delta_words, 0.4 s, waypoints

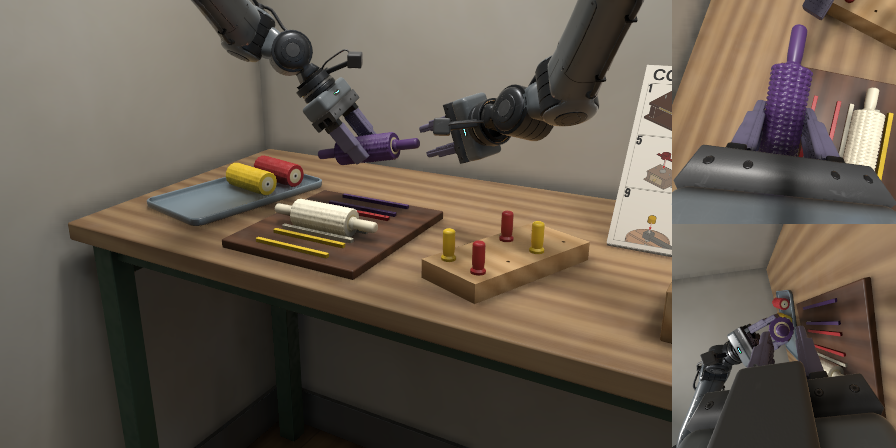R 151 299 1178, -51 36 78, 27 93 -25, 31. L 41 330 1255, 60 79 -10, -44 23 -87, 46. Base. Camera 459, -1 35 94, 100 3 0

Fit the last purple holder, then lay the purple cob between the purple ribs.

R left 3 down 16 near 73 tipnear 12 ccw 1 tipright 22 L right 1 down 31 away 11 tipnear 5 cw 5 tipleft 17 close 10 B500500500
